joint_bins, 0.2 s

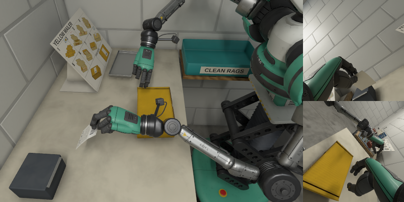R joints 121 32 -123 91 -44 36 119, 546 -25 154, 21 2 -98, -1 100 2, 30, tips 15 25 124, 24 69 126, 6 69 126, -10 40 66, -21 39 60. L joints 23 29 -15 106 -19 -29 48, 665 246 191, 82 1 -57, -57 -1 -82, 0, tips 15 -43 124, 23 -54 125, 6 -54 125, -10 -42 56, -22 -41 51. Torso joints 228. Base. Camera 493 627 670, 2 -72 -69, -100 -4 2

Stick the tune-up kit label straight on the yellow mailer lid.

128 128 128 128 128 128 128 79 128 128 128 128 128 128 128 128 128 128 128 128 128 128 128 111 111 124 153 106 113 125 0 128 128 128 128 128 128 128 128 128 128 128 128 128 128 128 128 128 128 128
